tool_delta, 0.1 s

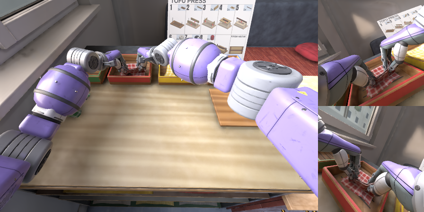R -89 378 548, -34 92 18, -35 -31 89, 0, tips 14 42 124, 22 51 126, 4 50 127, -12 47 122. L -158 379 536, 28 92 29, -5 31 -95, 0, tips 16 -44 125, 22 -54 127, 3 -46 125, -12 -47 122. Base. Head 0 50. Camera 435, 0 77 64, 100 0 0

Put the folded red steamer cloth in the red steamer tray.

R501497500500500500501t508539476i495473485m501484491r500501500 L499505499t506458474i496529485m503512493r500499500 B500500500 E500500
